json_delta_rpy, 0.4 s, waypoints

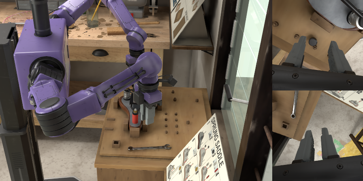R 410 -350 1037, 0 0 -100, 42 -91 0, 19. L 435 134 911, 1 -8 -100, -97 -24 0, 47. Base. Camera 245 -1369 1793, 10 84 -53, 99 -12 1

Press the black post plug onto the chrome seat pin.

{"right": {"position": {"x": 0.1, "y": -0.2, "z": -0.4}}, "left": {"position": {"x": 2.4, "y": 27.3, "z": -27.3}, "rotation": {"roll": 4.2, "pitch": 0.7, "yaw": 5.7}}}
